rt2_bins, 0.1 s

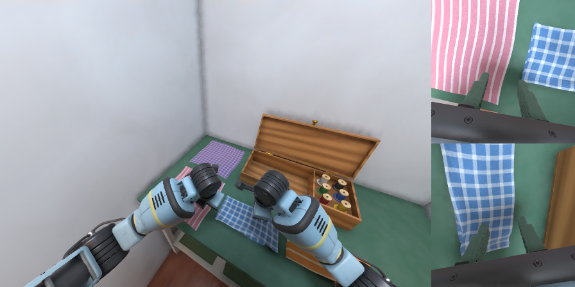R 428 -160 76, 22 -5 -97, 93 -28 22, 46. L 451 31 82, 22 2 -98, -52 -85 -13, 46. Base. Head 0 38. Camera 151 0 609, 79 0 -62, 0 -100 0

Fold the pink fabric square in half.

0 130 134 128 127 132 124 148 132 133 127 125 131 139 149 128 128 128 128 128
